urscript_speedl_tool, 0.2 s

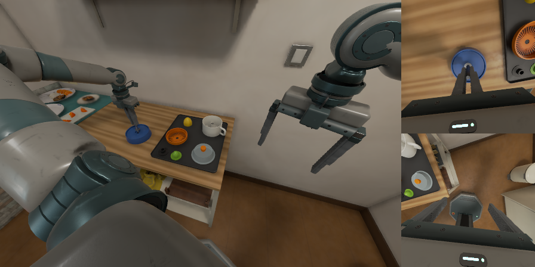R 234 290 228, 0 100 0, 75 0 -66, 128. L -380 484 600, 0 100 1, 93 0 -36, 11. Base. Camera 581, 0 69 72, 100 0 0

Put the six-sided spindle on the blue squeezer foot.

speedl(in_tool([0.000, 0.000, 0.000, 0.00, 0.00, 0.00]), a=5) # right
rq_move(0) # right
speedl(in_tool([0.000, 0.000, 0.000, 0.00, 0.00, 0.00]), a=5) # left
rq_move(254) # left
set_base([0.000, 0.000, 0.00])
